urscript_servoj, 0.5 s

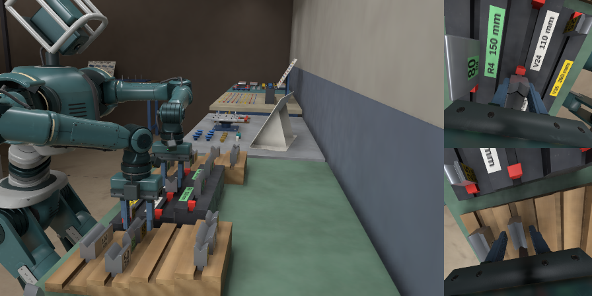R joints 106 67 -117 120 -91 76 -38, 381 -292 71, 0 0 -100, 100 0 0, 46. L joints 93 9 -97 95 -88 83 -5, 402 -39 91, 0 -1 -100, -100 0 0, 36. Torso joints 346. Base. Camera 665 -1099 470, -11 96 -24, 99 11 3
servoj([1.8563, 1.1687, -2.0502, 2.0986, -1.5888, 1.3303, -0.6609]) # right
rq_move(149) # right
servoj([1.6181, 0.1598, -1.6905, 1.6582, -1.5318, 1.4468, -0.0802]) # left
rq_move(172) # left
set_torso([0.346])
set_base([0.000, 0.000, 0.0000])

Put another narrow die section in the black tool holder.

servoj([1.8313, 1.1627, -2.0571, 2.0922, -1.6106, 1.3072, -0.6563]) # right
rq_move(218) # right
servoj([1.6284, 0.1440, -1.7240, 1.6478, -1.5228, 1.4132, -0.0781]) # left
rq_move(195) # left
set_torso([0.342])
